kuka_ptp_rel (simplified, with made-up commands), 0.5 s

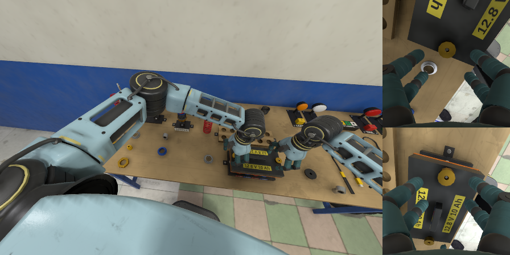R joints 54 60 -65 110 -108 89 20, 437 -261 925, 0 1 -100, -90 -44 0, 61, tips 19 -39 131, 19 38 131, -19 36 131, -19 -36 131. L joints 86 2 -103 87 -94 76 -60, 397 -77 925, -1 -1 -100, -82 -57 1, 61, tips 19 40 131, 19 -37 131, -19 -36 131, -19 36 131. Torso joints 756. Base. Camera 123 21 1446, 55 19 -81, 32 -95 0

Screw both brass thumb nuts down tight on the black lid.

R: PTP_REL {A1 4.31, A2 10.24, A3 5.59, A4 -0.80, A5 8.69, A6 4.39, A7 -23.70}
R: GRIP(59.7)
L: PTP_REL {A1 6.68, A2 12.33, A3 4.69, A4 12.81, A5 4.77, A6 5.25, A7 32.16}
L: GRIP(60.0)
